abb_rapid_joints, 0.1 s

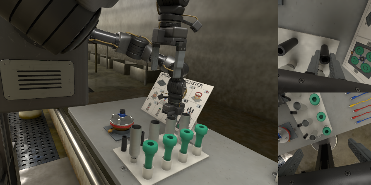R joints 141 13 -119 130 -46 29 -154, 373 -103 380, 0 0 -100, 0 -100 0, 110. L joints 81 4 -110 59 -68 3 65, 592 95 56, 0 0 -100, 99 13 0, 22. Torso joints 819. Base. Camera 63 -543 460, 44 85 -29, 89 -44 7
T_ROB_R: MoveAbsJ [141.3,12.6,-118.6,129.7,-46.3,29.4,-154.2], vmax, fine, tool0;
T_ROB_R: g_MoveTo 110.0;
T_ROB_L: MoveAbsJ [81.1,3.7,-109.7,58.8,-68.1,2.7,64.9], vmax, fine, tool0;
T_ROB_L: g_MoveTo 22.4;
Set_torso [819.1];
Set_base [0.0,0.0,0.0];

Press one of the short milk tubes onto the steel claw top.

T_ROB_L: g_MoveTo 9.3;
Set_base [0.1,0.0,0.0];
